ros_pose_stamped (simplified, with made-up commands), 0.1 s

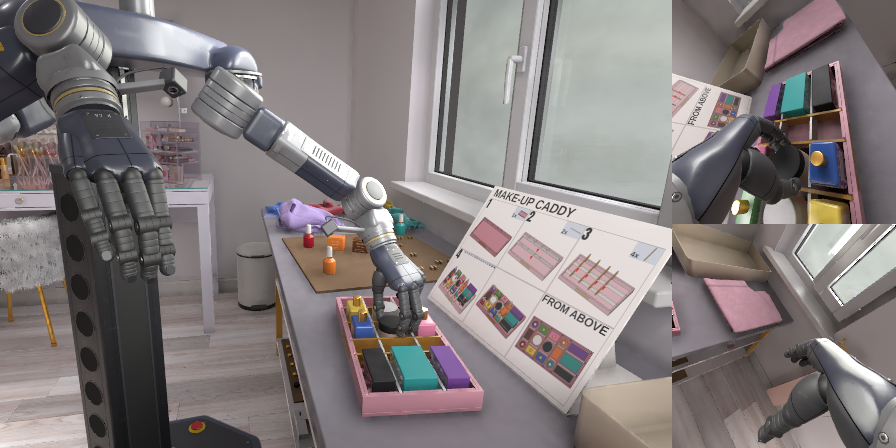R 401 -332 1013, 0 0 -100, 94 -34 0, 96, tips 15 -12 123, 21 106 124, 4 106 125, -13 107 122, -28 104 102. L 539 77 789, -1 0 -100, -89 45 1, 43, tips 15 -16 124, 24 -75 125, 6 -75 125, -10 -43 57, -22 -41 52. Base. Camera 762 -610 1143, -43 87 -24, 89 45 2
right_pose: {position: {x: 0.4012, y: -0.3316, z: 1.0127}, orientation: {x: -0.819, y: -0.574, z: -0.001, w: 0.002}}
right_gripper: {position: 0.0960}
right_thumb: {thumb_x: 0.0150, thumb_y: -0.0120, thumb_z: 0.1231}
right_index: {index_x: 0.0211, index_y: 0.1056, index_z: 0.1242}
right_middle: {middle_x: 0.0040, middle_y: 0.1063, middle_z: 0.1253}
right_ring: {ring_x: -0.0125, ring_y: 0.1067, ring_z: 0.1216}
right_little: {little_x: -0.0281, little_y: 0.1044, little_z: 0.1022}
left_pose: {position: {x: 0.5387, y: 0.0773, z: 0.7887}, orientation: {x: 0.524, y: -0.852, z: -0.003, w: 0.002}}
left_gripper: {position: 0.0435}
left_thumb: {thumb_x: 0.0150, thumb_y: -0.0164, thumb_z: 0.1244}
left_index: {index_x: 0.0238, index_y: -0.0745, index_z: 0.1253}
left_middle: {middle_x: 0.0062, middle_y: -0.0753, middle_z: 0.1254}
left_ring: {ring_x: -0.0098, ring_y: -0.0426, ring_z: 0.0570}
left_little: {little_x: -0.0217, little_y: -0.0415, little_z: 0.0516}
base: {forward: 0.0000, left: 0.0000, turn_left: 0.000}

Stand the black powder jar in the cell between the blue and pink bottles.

right_pose: {position: {x: 0.4013, y: -0.3315, z: 1.0127}, orientation: {x: -0.819, y: -0.574, z: 0.000, w: 0.001}}
left_pose: {position: {x: 0.5384, y: 0.0774, z: 0.7882}, orientation: {x: 0.524, y: -0.852, z: -0.003, w: 0.002}}
left_gripper: {position: 0.0436}
left_thumb: {thumb_x: 0.0150, thumb_y: -0.0154, thumb_z: 0.1244}
left_index: {index_x: 0.0238, index_y: -0.0755, index_z: 0.1253}
left_middle: {middle_x: 0.0062, middle_y: -0.0763, middle_z: 0.1254}
left_ring: {ring_x: -0.0098, ring_y: -0.0426, ring_z: 0.0582}
left_little: {little_x: -0.0216, little_y: -0.0414, little_z: 0.0531}
base: {forward: -0.0002, left: 0.0000, turn_left: 0.000}
